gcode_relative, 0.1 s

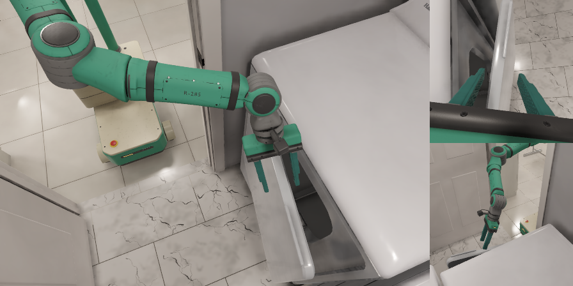R 791 452 890, 45 10 -89, -21 -95 -22, 70. Camera 970 229 1588, -45 13 -88, 35 93 -4

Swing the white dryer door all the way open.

G91 G1 X5.2 Y2.9 Z-5.9
